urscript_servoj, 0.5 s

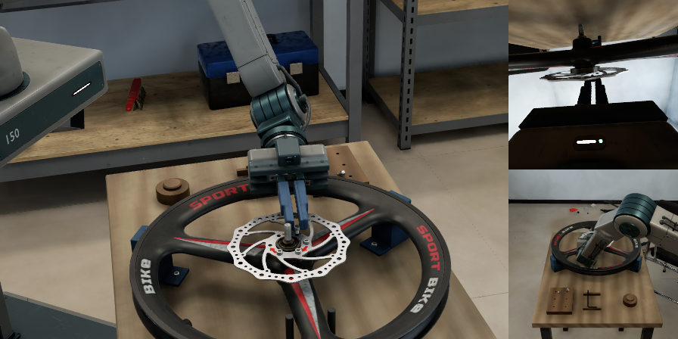R joints -21 64 -25 90 -91 48 -26, 720 -147 115, 48 -84 -25, 87 49 0, 7. Torso joints 555. Camera 1099 -1018 745, -39 77 -50, 90 42 -5
servoj([-0.3728, 1.1210, -0.4372, 1.5677, -1.5893, 0.8413, -0.4615])
rq_move(238)
set_torso([0.555])

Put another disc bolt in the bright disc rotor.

servoj([-0.3713, 1.1258, -0.4361, 1.5705, -1.5937, 0.8359, -0.4460])
rq_move(255)
